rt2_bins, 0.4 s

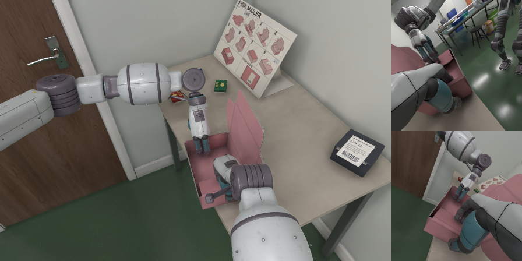R 728 -53 76, 3 7 -100, 44 90 8, 55, tips 21 20 153, 30 95 154, 6 96 155. L 795 158 23, -2 -4 -100, 42 91 -4, 3, tips 22 -49 151, 29 -72 153, 6 -73 153. Base. Camera 390 -424 864, 39 57 -72, 78 -62 -7

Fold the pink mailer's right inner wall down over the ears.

0 129 128 121 130 128 129 137 128 128 128 128 129 128 127 128 127 128 127 128 128 128 128 255 128 128 128 128 128 128 128 128 128 128 128 128
